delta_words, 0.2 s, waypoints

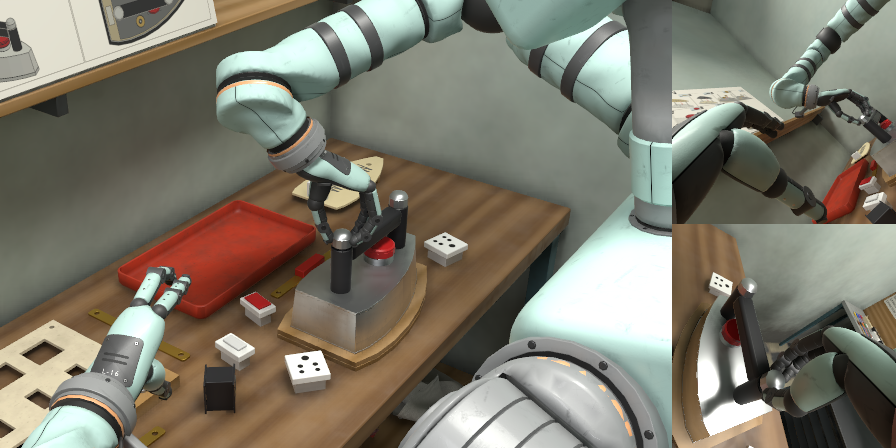R 20 510 891, 0 100 0, 99 0 11, 16, tips 13 25 104, 20 55 105, 5 53 105. L -135 484 657, 17 53 83, -10 85 -52, 81, tips 13 10 103, 18 -89 104, 3 -90 105. Base. Camera 650, 1 49 87, 100 -3 0

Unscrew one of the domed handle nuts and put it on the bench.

R left 1 up 1 away 1 ccw 29 close 15t500513496i499492498m500493497 L right 0 tipaway 0i500500500 B500500500
